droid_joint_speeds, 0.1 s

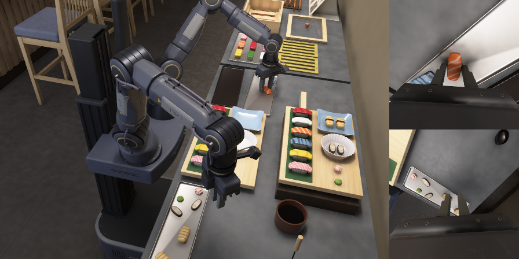R joints -5 14 -36 76 -9 82 -70, 412 -460 1031, 1 0 -100, 64 -77 0, 16. L joints 34 30 28 90 -38 64 -39, 482 356 869, 0 0 -100, -72 -69 0, 37. Torso joints 435. Base. Camera 477 -1025 1753, -17 74 -65, 97 25 2

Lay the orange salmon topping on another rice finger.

[0.00, 0.00, 0.00, 0.00, 0.00, 0.00, 0.00, 0.86, 0.00, 0.00, 0.00, 0.00, 0.00, 0.00, 0.00, 0.78, 0.000, 0.000, 0.000, 0.00]
